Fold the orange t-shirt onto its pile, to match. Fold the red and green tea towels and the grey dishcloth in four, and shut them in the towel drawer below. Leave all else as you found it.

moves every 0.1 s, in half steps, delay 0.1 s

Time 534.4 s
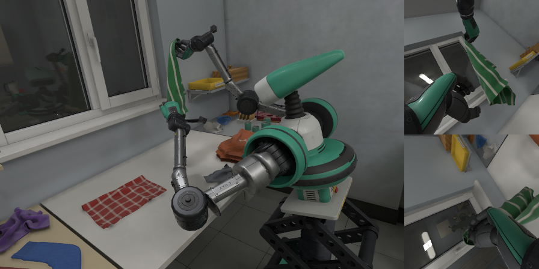C520 R468498568423461551503577563000t515549621i523558626m504550624r487549621l472551609e545570525 L459573517475550583514587452038t515479624i521427625m504426625r487426621l472424609e480607389

hold
hold
hold
hold
hold
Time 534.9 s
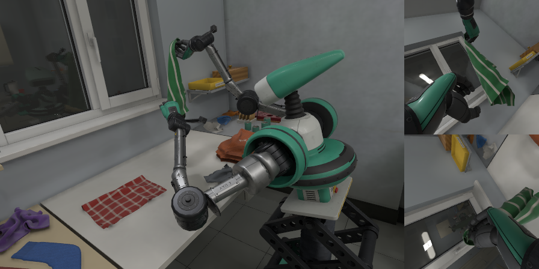C520 R468498568423461551503577563000t515549621i523558626m504550624r487549621l472551609e545570525 L459573517475550583514587452038t515479624i521427625m504426625r487426621l472424609e480607389

hold
hold
hold
hold
hold
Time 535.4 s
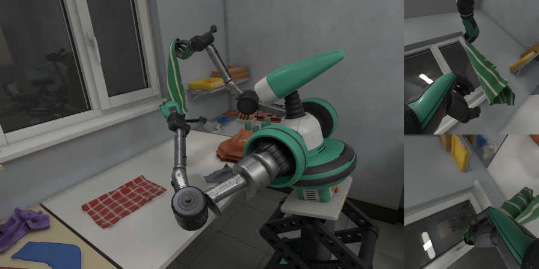C520 R468498568423461551503577563000t515549621i523558626m504550624r487549621l472551609e545570525 L459573517475550583514587452038t515479624i521427625m504426625r487426621l472424609e480607389

hold
hold
hold
hold
hold
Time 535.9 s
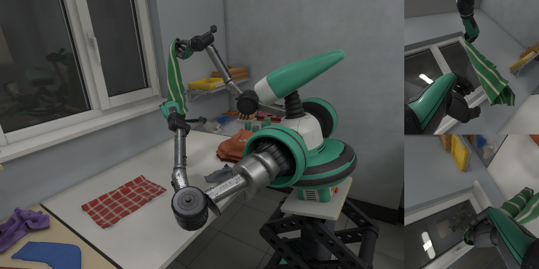C520 R468498568423461551503577563000t515549621i523558626m504550624r487549621l472551609e545570525 L459573517475550583514587452038t515479624i521427625m504426625r487426621l472424609e480607389

L506502504504498500500t500501500
L511506506510498503500i500499500m500499500r500499500l500499500
L516512513515496505500
L520514518517494506500t500502500i500498500m500498500
L524516523522490507500m500499500r500499500
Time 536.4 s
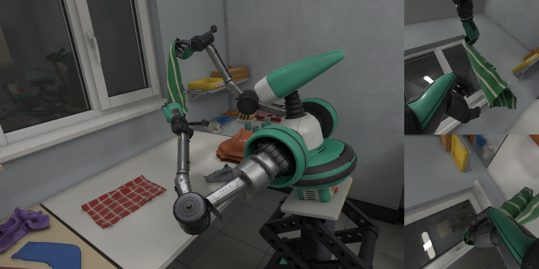C520 R468498568423461551503577563000t515549621i523558626m504550624r487549621l472551609e545570525 L462575520471541586513591461040t515480624i521426625m504425625r487425621l472423609e481617394

L525518525525490510500t500502500i500498500m500499500r500498500l500499500
L525518527525488510500m500499500
L526518529526488511500t500502500i500498500m500498500r500498500l500498500
L525518531526488511500
L523518532524488512500l500498500
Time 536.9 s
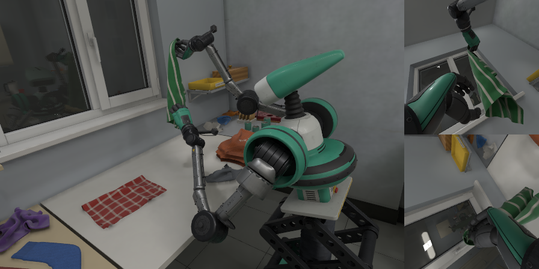C520 R468498568423461551503577563000t515549621i523558626m504550624r487549621l472551609e545569525 L467578526460518590508598483045t515483624i521423625m504423625r487423621l472421609e496645412

L523516532521486511500
L523514532522486513500t500501500i500499500m500499500r500499500
L523514532522486513500
L522514534522486513500t500501500m500499500l500499500
L519514538522486513500
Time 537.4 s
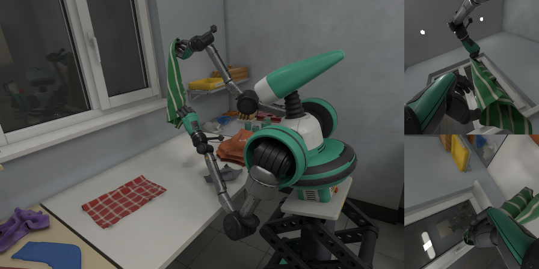C520 R468498568423461551503577563000t515549621i523558626m504550624r487549621l472551609e545569525 L472582534448496585498600503047t515484624i521422625m504422625r487422621l472420609e525660435

L516512537520488514500
L511508524514492509500e558494546
Le505498507
hold
Le478502487
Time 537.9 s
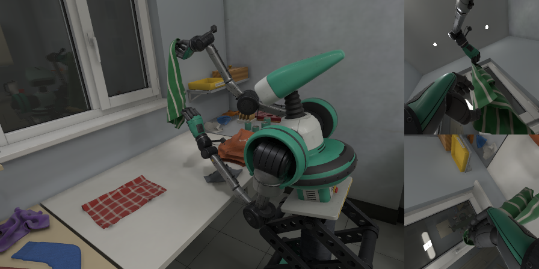C520 R468498568423461551503577563000t515549621i523558626m504550624r487549621l472551609e545569525 L473583539443484581490599513048t515484624i521422625m504422625r487422621l472419609e538660445

hold
Le475502486
hold
Le477500485
Le475500484
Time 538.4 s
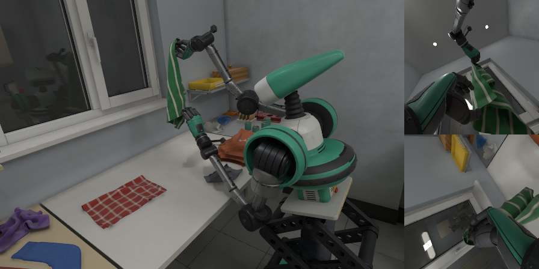C520 R468498568423461551503577563000t515549621i523558626m504550624r487549621l472551609e545569525 L473583539443484581491599513048t515484624i521422625m504422625r487422621l472419609e533660442

Le475498484
Le477498485
Le475498484
Le470498484
Le464496479
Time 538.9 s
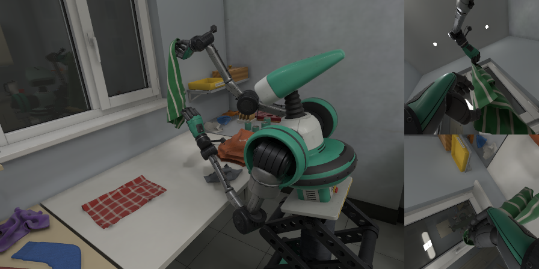C520 R468498568423461551503577563000t515549621i523558626m504550624r487549621l472551609e545570525 L474583539443484581491599513048t515484624i521422625m504422625r487422621l472419609e526660438

Le456492476
Le449488473
L500500500t500501500i500499500r500499500e439482470
L502506512506496504500e440476484
L506510528514490509500m500499500l500499500e452474510
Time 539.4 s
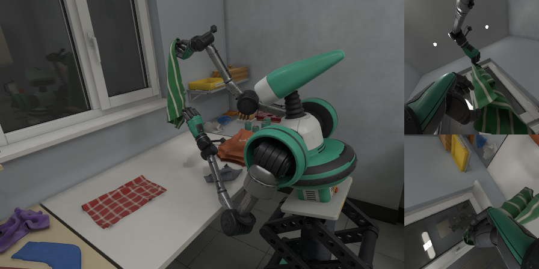C520 R468498568423461551503577563000t515549621i523558626m504550624r487549621l472551609e545570525 L474583540443482580490598514048t515485624i521421625m504422625r487421621l472419609e512656431

L512512536518488514500
L512510536517488515500
L508506527512490510500
L507502519509494507500
L504502509506496504500
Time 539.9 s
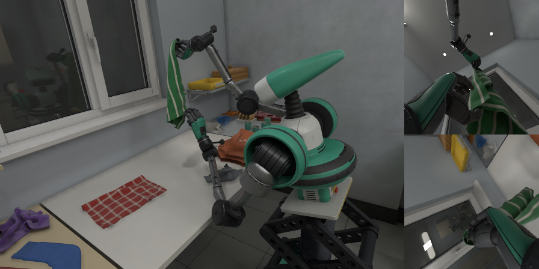C520 R468498568423461551503577563000t515549621i523558626m504550624r487549621l472551609e545570525 L475585547438467571478594525049t515485624i521421625m504421625r487421621l472418609e508652439

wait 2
L500498500
hold
L499498503
L498496505
L495492510
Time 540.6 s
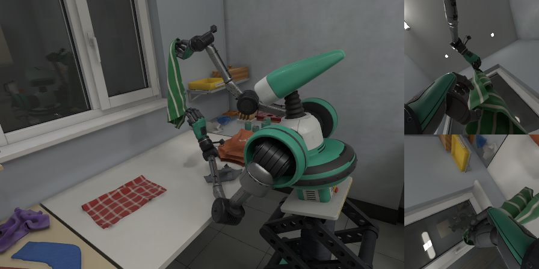C520 R468498568423461551503577563000t515549621i523558626m504550624r487549621l472551609e545570525 L475585548438465570477594526049t515485624i521421625m504421625r487421621l472418609e507651441

L491490514m500501500l500501500
L488488518
L486486518i500501500
L486484518
L486484518t500499500r500501500
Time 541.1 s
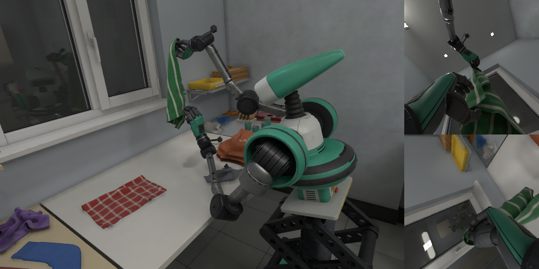C520 R468498568423461551503577563000t515549621i523558626m504550624r487549621l472551609e545569525 L472582552438465570477594526049t515485624i521422625m504422625r487421621l472419609e506648445

L486482518
L484482519m500501500
L485484517l500501500
L485486512
L488488509
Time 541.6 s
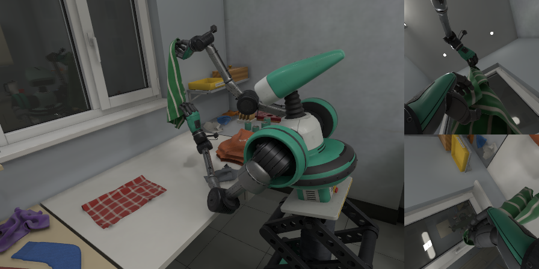C520 R468498568423461551503577563000t515549621i523558626m504550624r487549621l472551609e545570525 L468578557438465570477594526047t515484624i521422625m504422625r487422621l472420609e504645450

L492490507
hold
hold
hold
hold
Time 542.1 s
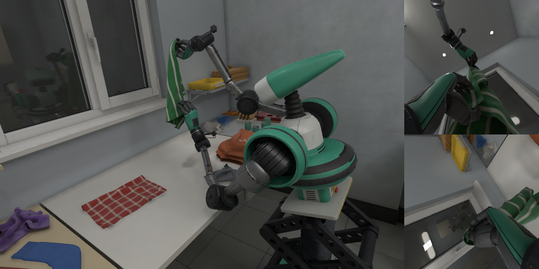C520 R468498568423461551503577563000t515549621i523558626m504550624r487549621l472551609e545570525 L467577558438465570477594526047t515484624i521422625m504423625r487422621l472420609e503644451

hold
hold
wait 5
Lr500504500l501504500
L502496499t501493500i500503500m500502500r500506500l501506500
Lt500498500i500502500r500501500l500501500
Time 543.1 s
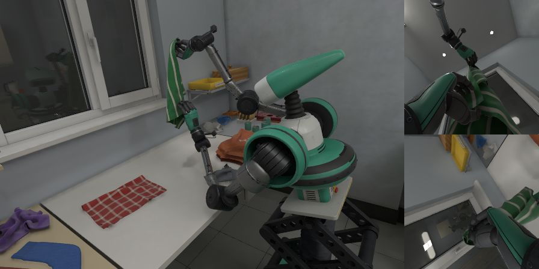C520 R468498568423461551503577563000t515549621i523558626m504550624r487549621l472551609e545570525 L467577558438465570477594526047t515484624i521422625m504423625r487424621l472422609e503644451

L501496497t500496500i500504500m500505500r500505500l500504500
L501496497t500496500i500504500m500505500
Lt500496500i500504500m500505500
L502496499t500496500i500504500m500505500r500504500l500504500
L502496499t500496500i500504500m500505500r500505500l500504500
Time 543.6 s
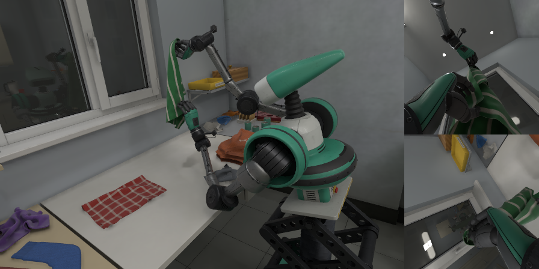C520 R468498568423461551503577563000t515549621i523558626m504550624r487549621l472551609e545570525 L467576558438465570477594526034t515477624i521428625m504429625r487430621l473427609e504644451

L502494499i500504500m500505500l500505500
Lt500496500i500504500m500505500r500505500l500505500
L502496499t500496500i500504500m500505500l500504500
L501496497t500496500i500504500m500505500r500505500l500505500
L501494497t500496500i500504500m500504500
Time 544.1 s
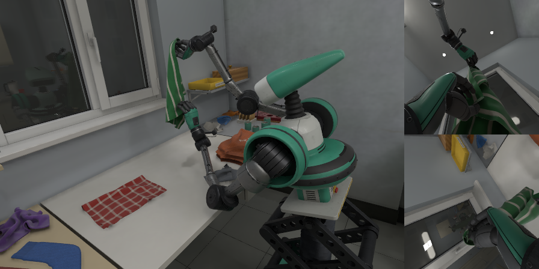C520 R468498568423461551503577563000t515549621i523558626m504550624r487549621l472551609e545570525 L467575558438465570477594526021t515472624i521434625m504437625r487437621l472435610e504644452

Lt500496500i500504500m500505500r500505500l500505500
L502496499t499496500i500504500
L502496499t499496500i500504500m500505500r500505500l500505500
L502494499t500496500i500504500m500505500r500505500l500506500
Lt500495500i500504500m500505500r500505500l500506500
